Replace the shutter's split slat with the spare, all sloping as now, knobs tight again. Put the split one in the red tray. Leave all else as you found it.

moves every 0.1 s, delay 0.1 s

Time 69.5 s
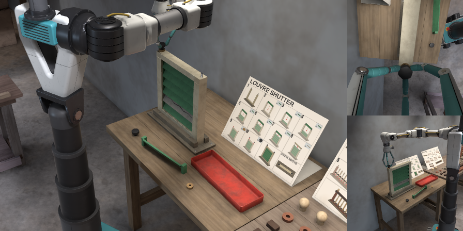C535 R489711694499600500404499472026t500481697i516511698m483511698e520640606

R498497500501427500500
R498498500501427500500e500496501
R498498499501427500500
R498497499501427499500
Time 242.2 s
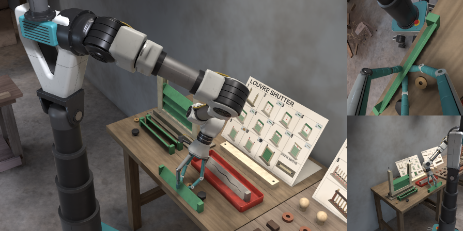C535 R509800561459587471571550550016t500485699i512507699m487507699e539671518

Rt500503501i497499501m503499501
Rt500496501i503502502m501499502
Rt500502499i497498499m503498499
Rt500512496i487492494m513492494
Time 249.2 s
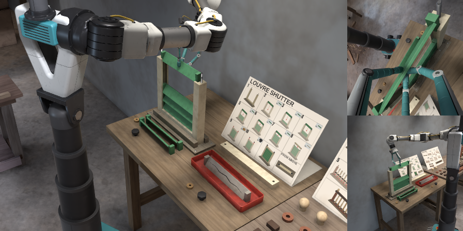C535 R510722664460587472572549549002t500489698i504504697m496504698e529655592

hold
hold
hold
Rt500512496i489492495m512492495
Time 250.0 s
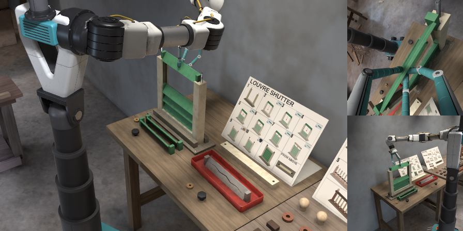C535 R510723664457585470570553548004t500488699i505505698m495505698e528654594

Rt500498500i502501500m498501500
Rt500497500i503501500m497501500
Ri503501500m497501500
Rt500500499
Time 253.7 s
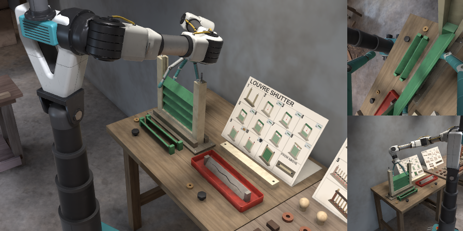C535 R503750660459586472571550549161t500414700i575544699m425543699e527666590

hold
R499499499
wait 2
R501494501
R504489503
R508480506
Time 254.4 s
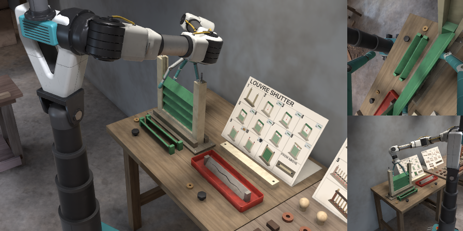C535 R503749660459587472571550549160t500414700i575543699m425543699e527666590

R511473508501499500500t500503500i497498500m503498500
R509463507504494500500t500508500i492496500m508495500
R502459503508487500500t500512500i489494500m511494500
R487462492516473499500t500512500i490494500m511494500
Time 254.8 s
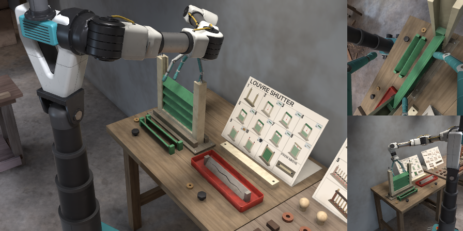C535 R507741662460587472570549553148t500419700i570540699m431540699e528663591

R471471481524459498500t500512500i490494500m512494500
R461485473528448497500t500512500i489494500m511493500e523496461
R458498471528442496500t500512500i489494500m511493500
R461514474525440494500t500512500i489494500m511493500
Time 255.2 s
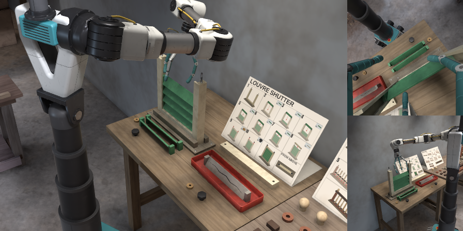C535 R500733657474595481537528588115t500436700i556533699m445532699e534659582

R466528478522439492500t500512500i489494500m511494500
R471540482519438490500t500512500i489494500m511494500
R474548483516437488500t500512500i490494500m511494500e499518489
R475552484513437485500t500512500i490494500m511494500
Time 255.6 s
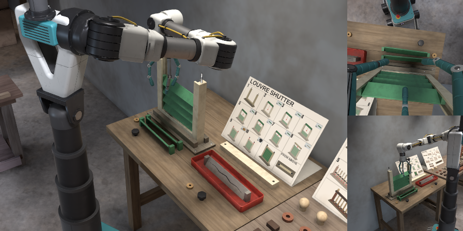C535 R491743651492600494471504596084t500451700i543525699m459524699e537663574

R476553485510437483500t500512500i490494500m510494500
R476553485507437481500t500512500i490494500m510494500
R476553485505437479500t500512500i490494500m510494500
R476554485501438477500t500512500i490494500m510494500e484519516
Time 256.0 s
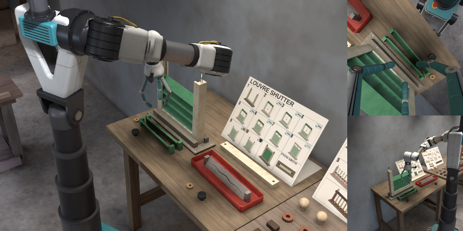C535 R485761647512599507416507553055t500467700i530518699m472516699e535670574

R476554485499439475500t500512500i490494500m510494500e480518522
R477555486496440473500t500505500i491495500m504498500e474519530
R479553486494443472500t500504500i496497500m504498500e470521531
R482544488493453475500t500502500e471527521
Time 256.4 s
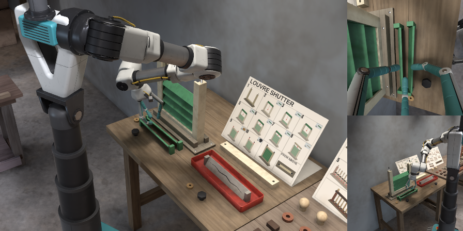C535 R479779643531593520407534487030t500479700i518511699m481511699e528676581

R486532491494465480500t500508498i493496498m509495498e477529507
R491519494496480488500t500502500i498499500m501499500e486523497
R496508497498490494500t500498500i500500501e494513495
Ri503502501m496502501e499504497
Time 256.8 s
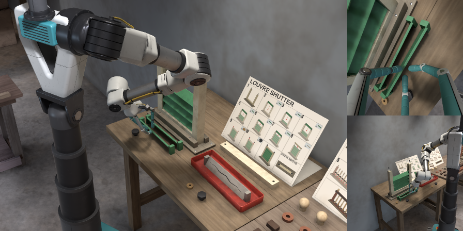C535 R475789641541587528428549452020t500484699i515508699m486508698e519685586

hold
hold
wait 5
R503506502500501500500
R508513505500502500500
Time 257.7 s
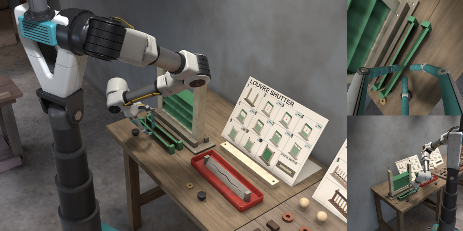C535 R475789641541587528429550451026t500480699i517510699m483509699e519686586

R512522508
R514528510
R512525508
R508518505
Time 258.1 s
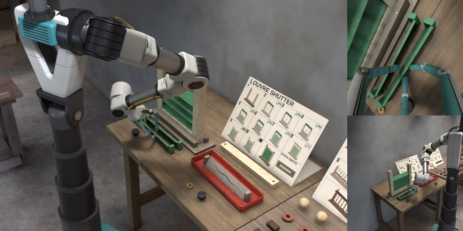C535 R480797644542587527428550452026t500480699i517510699m483509699e518688585

R503508502501500500500
hold
R499500500
Rt500502500i498499500m502499500
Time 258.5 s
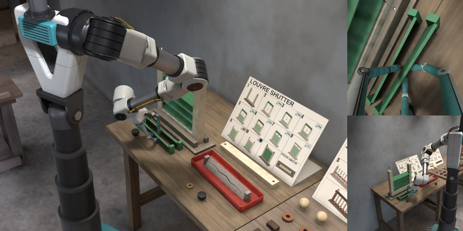C535 R481800645542587528428550452026t500480699i517510699m483509699e517690585

Rt500508500i493496500m506496500
R499499500t500501500i498499500m501499500
Rt500506498i491495497m508495497
Rt500503500i497498500m502499500
Rt500503501m503499501
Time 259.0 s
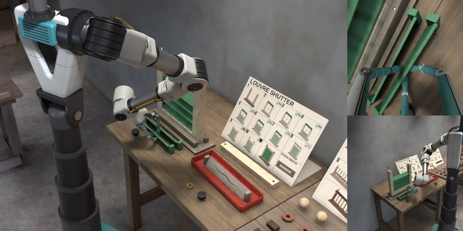C535 R481800645542586528428550452016t500484699i512507699m487507699e517690585

Rt500497501i499499502m496502502
Rt500503498i496497498m504498498
Rt500512496i486492494m514492495
Rt500518494i480488490m521488491
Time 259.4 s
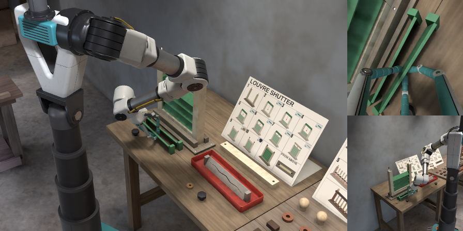C535 R481800645542586528428550452009t500487699i507505699m491505698e517690585

Ri484488492m516489493
Rm513489494
hold
Rt500516494i486488493
hold
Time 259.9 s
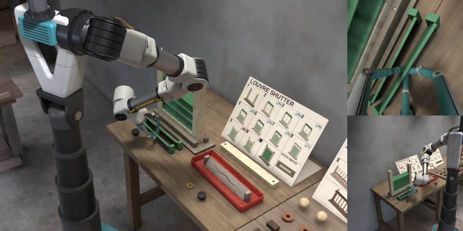C535 R481800645542586528428550452002t500489698i504504697m495504697e517690585

hold
R499492500
R499484500
R499469500i487487493m512488494
R498456499500503501500e516478500
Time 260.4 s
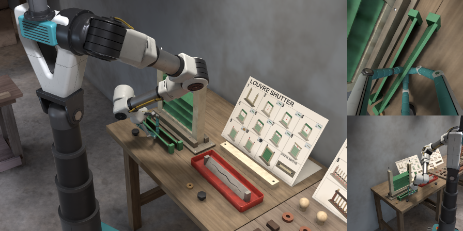C535 R481799645542586528428550452002t500489698i504504698m495504698e518689585

R498442499504517509500e523476490
R498433500508532517500e527478479
R498429499511546524500i488486493e528483470
R498427498511554526500e525485469
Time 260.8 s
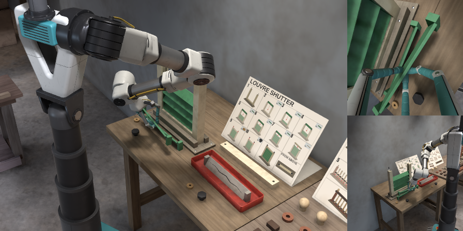C535 R481782645538589525418545466002t500489698i504504698m495504698e524682582

R497427498509558526500
R497427498507559525500
R497427499504560524500
R497427498501561522500i488486493m511488494e512485489
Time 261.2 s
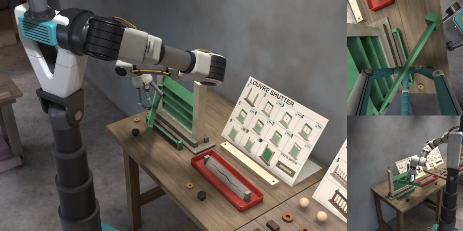C535 R479759643523596517406518528002t500489698i504503698m495504698e531678573

R497428498498562521500e510482495
R497428499496562519500e509480500
R501432502493563517500e510476502
R506436505490563516500e512465504
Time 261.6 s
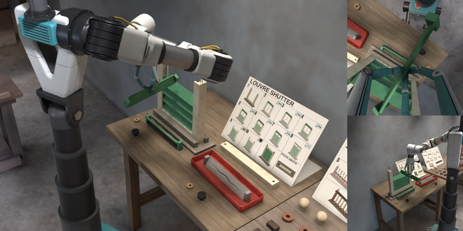C535 R478736642506600506445498583002t500489698i504503698m495503697e535673571

R516445512487564514500e512465503
R527455519485564513500i489486494m510488494e509469503
R539467527482563511500
R548477533480561510500e502477510
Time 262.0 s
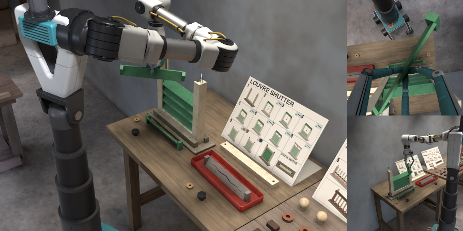C535 R481717645489599496514506599002t500489698i504503698m495503697e538662572

R552485537480555508500e500474515
R552491537482547505500
R546499533488531503500m509488495
R540505527
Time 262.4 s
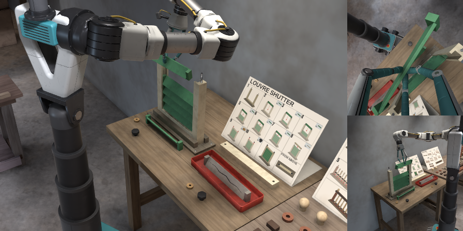C535 R497711656472595485568530567002t500489698i504503698m495503697e538655577

R529509520i490485494
R519510513
R509507507500500499500
hold
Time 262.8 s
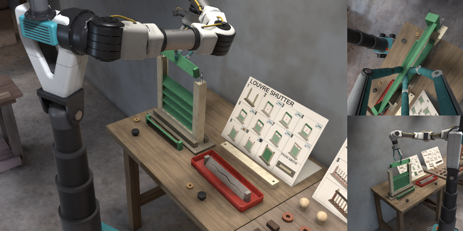C535 R508713663469594484576535555002t500489698i504503698m495503698e535654583

hold
Rm508489495
hold
hold
hold
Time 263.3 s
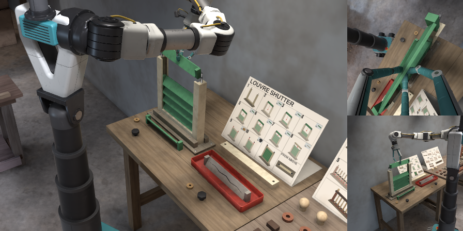C535 R510715664469594484576534555002t500489698i504503698m495503698e535654584

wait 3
R498503500501500499500t501517493i491485493m507488495
R498507501
R498509501501500498500
R498507501
R498504500501501499500
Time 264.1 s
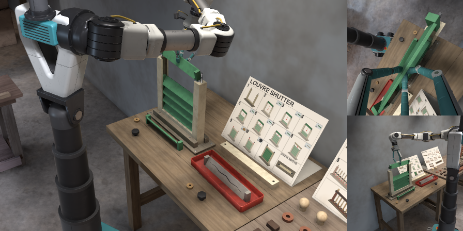C535 R510717665470594485577533555002t500488698i504502698m495502698e535655583

R497502499500502500500
R499503499499502503500
R500505499498501505500
R502505499498500505500
